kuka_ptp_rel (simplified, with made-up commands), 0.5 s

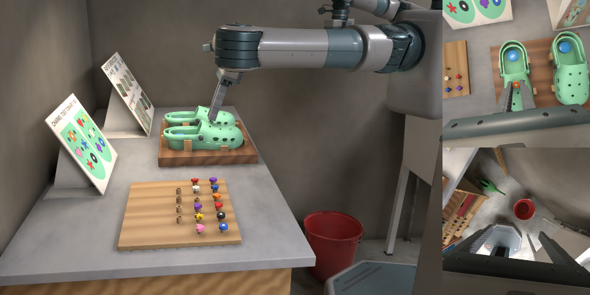R joints 99 33 -78 116 -76 102 -96, 507 -124 248, 0 0 -100, 0 -100 0, 128. L joints 107 80 -106 127 -106 93 -76, 478 510 138, 18 28 -94, 85 -52 1, 20. Torso joints 653. Base. Camera -582 1276 501, 75 -57 -34, -60 -80 0

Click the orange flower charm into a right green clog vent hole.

R: PTP_REL {A1 -0.05, A2 -0.20, A3 -0.09, A4 -0.34, A5 -0.07, A6 0.04, A7 -0.15}
L: PTP_REL {A1 -1.91, A2 -0.03, A3 -0.72, A4 -1.22, A5 -1.69, A6 -2.15, A7 -0.47}
L: GRIP(0.0)
